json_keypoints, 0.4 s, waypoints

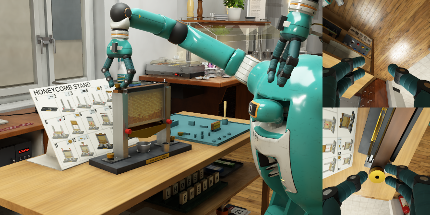R 557 -279 289, 10 10 -99, -72 69 0, 29, tips 0 -23 146, 12 22 147, -12 23 147. L 376 324 365, 26 -10 -96, 44 90 3, 38, tips 0 28 146, 12 -27 146, -12 -27 147. Base. Camera 1004 1061 480, -41 -89 -19, -91 41 0
{"right": {"points": [545.5, -290.9, 407.8, 574.6, -296.1, 289.0, 539.4, -262.4, 288.9], "thumb": [0.0, -23.3, 145.6], "index": [11.5, 22.4, 146.8], "middle": [-11.5, 22.6, 147.2]}, "left": {"points": [345.5, 335.4, 480.1, 389.1, 349.9, 365.6, 363.5, 297.9, 363.9], "thumb": [0.0, 28.3, 145.7], "index": [11.5, -26.8, 146.5], "middle": [-11.5, -26.6, 146.7]}, "base": [0.0, 0.0, 0.000]}

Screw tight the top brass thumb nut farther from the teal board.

{"right": {"points": [544.5, -288.4, 407.4, 580.4, -274.5, 291.2, 532.2, -279.3, 285.9], "thumb": [0.0, -23.6, 145.7], "index": [11.5, 22.5, 146.8], "middle": [-11.5, 22.7, 147.1]}, "left": {"points": [345.5, 335.5, 480.1, 389.0, 349.9, 365.5, 363.5, 297.9, 363.9], "thumb": [0.0, 28.4, 145.7], "index": [11.5, -26.9, 146.4], "middle": [-11.5, -26.6, 146.9]}}
